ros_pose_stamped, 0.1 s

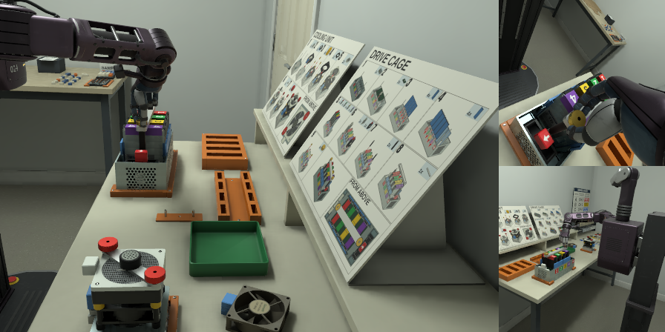R 454 -185 177, -1 0 -100, -37 93 0, 23, tips 13 21 104, 20 56 105, 5 57 105, -8 34 55, -18 33 50. Base. Camera 585 -1165 458, 12 92 -37, 99 -11 6
pose: {position: {x: 0.4541, y: -0.1849, z: 0.1771}, orientation: {x: 0.186, y: -0.983, z: 0.000, w: 0.004}}
gripper: {position: 0.0226}
thumb: {thumb_x: 0.0131, thumb_y: 0.0208, thumb_z: 0.1042}
index: {index_x: 0.0202, index_y: 0.0555, index_z: 0.1054}
middle: {middle_x: 0.0050, middle_y: 0.0565, middle_z: 0.1050}
ring: {ring_x: -0.0081, ring_y: 0.0341, ring_z: 0.0553}
little: {little_x: -0.0181, little_y: 0.0329, little_z: 0.0499}
base: {forward: 0.0000, left: 0.0000, turn_left: 0.000}

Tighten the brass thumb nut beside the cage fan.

pose: {position: {x: 0.4554, y: -0.1851, z: 0.1775}, orientation: {x: 0.263, y: -0.965, z: 0.000, w: 0.003}}
gripper: {position: 0.0192}
thumb: {thumb_x: 0.0131, thumb_y: 0.0188, thumb_z: 0.1042}
index: {index_x: 0.0202, index_y: 0.0505, index_z: 0.1054}
middle: {middle_x: 0.0050, middle_y: 0.0525, middle_z: 0.1050}
ring: {ring_x: -0.0089, ring_y: 0.0343, ring_z: 0.0553}
little: {little_x: -0.0180, little_y: 0.0329, little_z: 0.0500}
base: {forward: 0.0000, left: -0.0002, turn_left: 0.000}
